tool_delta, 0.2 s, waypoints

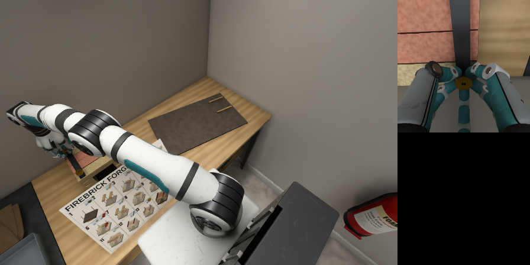R -622 721 441, 0 100 0, -98 0 21, 21, tips 0 -19 146, 17 -6 146, 10 15 145, -10 15 146, -17 -5 146. Base. Camera 899, 0 79 61, 100 0 0

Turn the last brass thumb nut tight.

R501500499500500553485t500510495i486505491m493489493r507485491l515504491 B500500500
